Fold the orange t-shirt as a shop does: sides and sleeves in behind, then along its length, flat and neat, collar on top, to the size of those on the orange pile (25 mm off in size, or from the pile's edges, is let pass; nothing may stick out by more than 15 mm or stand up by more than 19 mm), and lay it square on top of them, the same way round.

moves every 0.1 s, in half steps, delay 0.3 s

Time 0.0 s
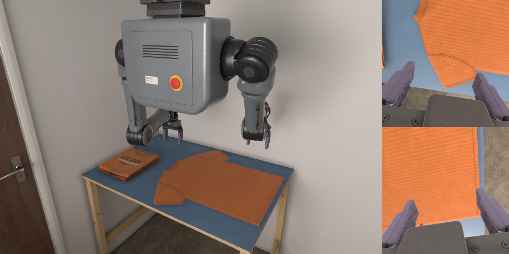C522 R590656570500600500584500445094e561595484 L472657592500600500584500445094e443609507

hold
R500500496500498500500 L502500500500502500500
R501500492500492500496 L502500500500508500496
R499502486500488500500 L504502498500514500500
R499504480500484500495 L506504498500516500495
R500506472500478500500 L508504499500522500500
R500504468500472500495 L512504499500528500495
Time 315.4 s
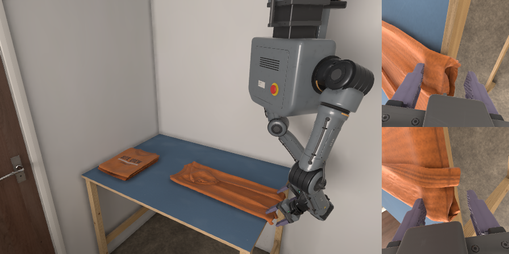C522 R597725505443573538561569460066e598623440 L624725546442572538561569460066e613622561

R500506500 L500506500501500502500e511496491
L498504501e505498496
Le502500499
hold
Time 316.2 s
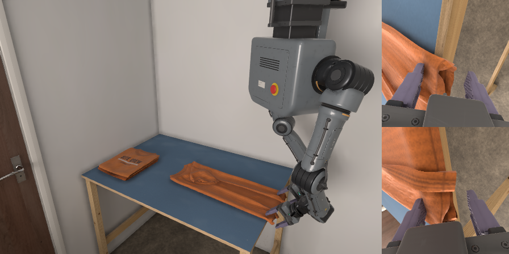C522 R597727505441571538560570461066e600623441 L624727547441571539559571461066e618620558

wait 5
R500502500 L500502500
L500504500
R500502500
R500502500 L500502500
R500502500 L500504500
R500502500
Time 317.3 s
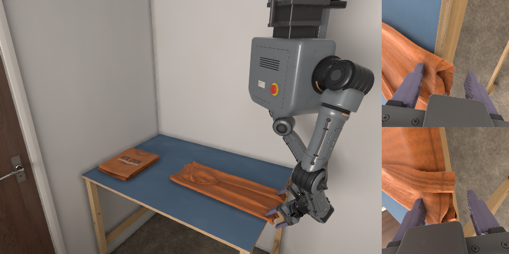C522 R597728505441571538560570461067e600623441 L624728547441571539559571461066e618620558

hold
R500502500
R500502500
hold
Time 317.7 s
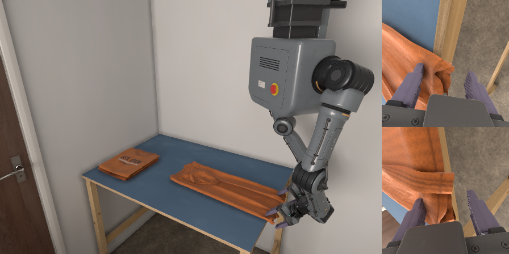C522 R597728505441571538560570461067e601623441 L624728547441571539559571461066e619620558

hold
R500502500
L500502500
hold
R500502500500500500500
L500502500
R500502500
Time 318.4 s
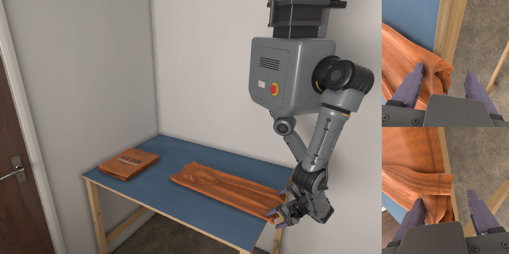C522 R597728505441571538559570461067e601624441 L624728547441571539559571461066e619620558

R500504500
L498504501
R498502501
R495502504 L495502504
R492504506 L492502506
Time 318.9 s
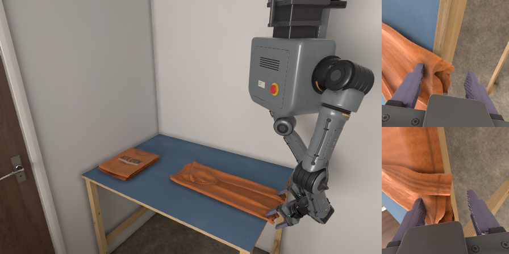C522 R597728505441571539559571461067e602624442 L624728547441571539559571461066e619620557

R488502507 L488502507
R488502507 L486504508
R488504507 L488504507
R491502504 L491502504
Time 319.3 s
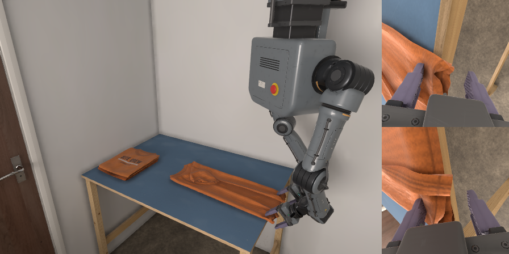C522 R596728506441571539559571461067e601624442 L623728547441571539559571461066e618621559

L492502506
L494504505
R496502501
hold
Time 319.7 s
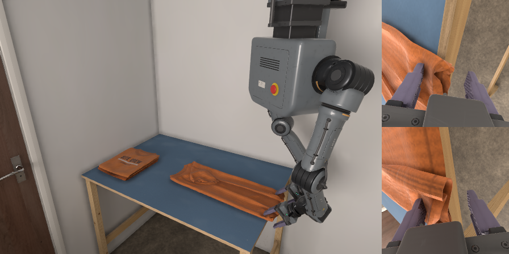C522 R595728507441571539559571461067e600623442 L622728548441571539559571461066e616621560

hold
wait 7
R496498501500500500507 L496498501500500500508
R494494502 L492494503
R489492506 L488494507
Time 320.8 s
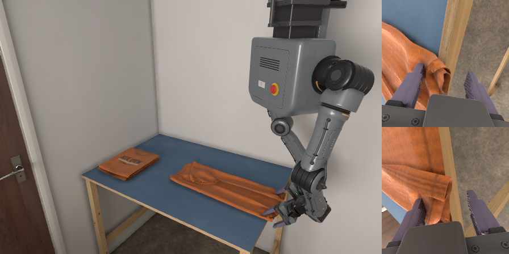C522 R594728507441571539559571461067e600623442 L622728548441571539559571461066e616621560

R484494509 L486494511499500498500
R483496513 L484496512
R484496512 L484496512
R486496508 L486496508
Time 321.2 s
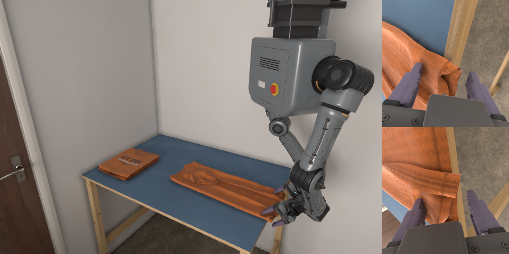C522 R592727508441571539559571461066e598623442 L619727550441571539559571461074e612623562

R489496506 L490496507
R494492505 L494492502
R498486501500500500492 L500486500500500500492
R502484499 L502484499
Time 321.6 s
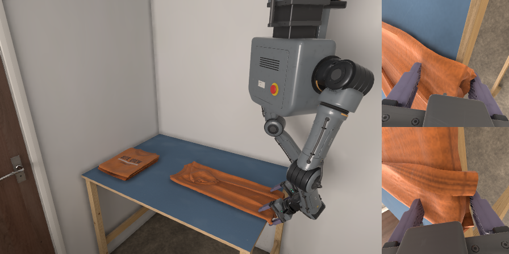C522 R589726510441571539559571461074e596622442 L616726552441571539559570461074e608624565

R502484499500500500483 L500484500500500500483
R502484499 L502484499
R502482499500498500489 L503486498501500502474
R503480498 L505488494
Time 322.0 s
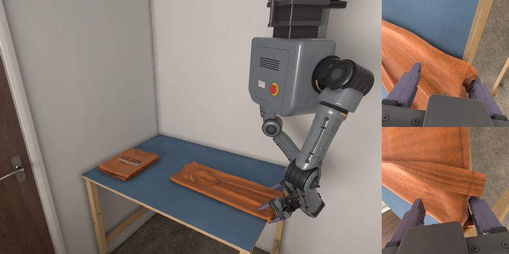C522 R589723510441571539559570461059e594621441 L616723552441571538559570461074e605625565

R500488500501500502491 L503490498500500500489
R503492498 L505492496500500500500
R500492500501500502491 L502494499501500502491
R505496496 L505496496
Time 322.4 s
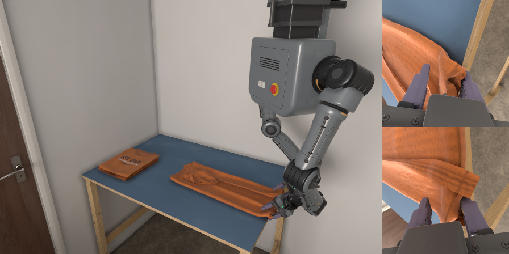C522 R591720509441571538560570461039e593621440 L618720550441571538560570461039e603625563

R509498496500500500490 L509498496500500500490
R506500495 L508500497
R506502495500500500490 L506502498500500500490
R506504495500500500490 L506504495500500500490
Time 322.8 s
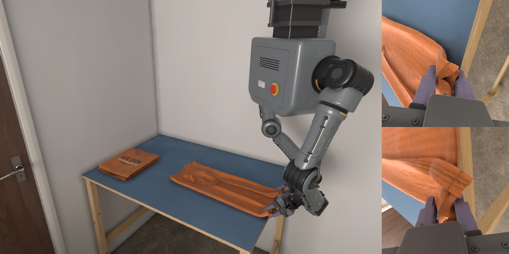C522 R592719509441571539559571461020e592621440 L619719550441571539559571461021e604625562

R506506495500500500496 L506506495500500500494
R506506495 L506506495
R506506498500500500495 L506506495500500500494
R505508496 L506506495
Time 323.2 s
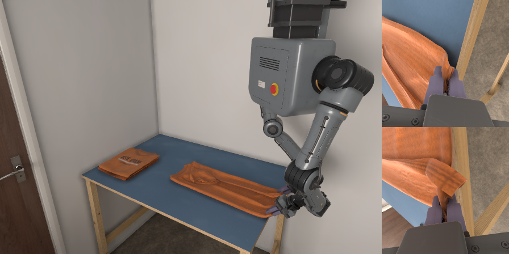C522 R593720508441571539559571462011e594621439 L620720549441571539559571461012e606624562

R505506496 L505506496
R505504496 L503504498
L503502498
R503502498
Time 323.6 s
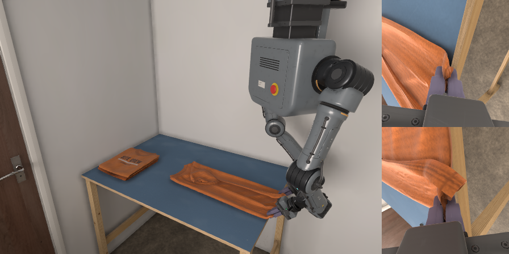C522 R594721507441571539559571462008e595622440 L621721548441570539559571461008e609623562

L502502499
hold
R500500500
hold
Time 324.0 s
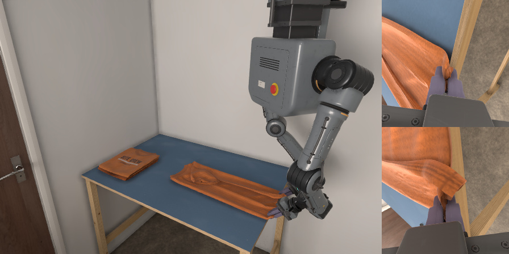C522 R594721507441571539559571462008e596622440 L622721548440570539559571462008e610623561

hold
R498496501499500498500 L500496500498500497500
R497490502498500497500 L498492501496500495500
R494486502496500495500 L492486503496500495500
R494482505495500494500 L491480504495500494500
R490474507494500489500 L490476507494500492500e428510502
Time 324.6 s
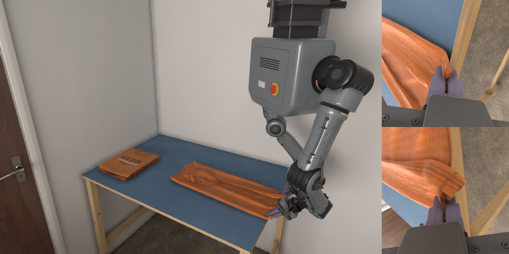C522 R594721507441571538560570461008e594621439 L622721548441571538560570461008e607624562

R487470510494500489500 L489472511494502489500e414508500
R484466509493500490500 L484466512493500488500e412504497
R486464511491500489500 L484464512493500488500e415498497
R484464512492500486500 L483464513493500488500e420494501
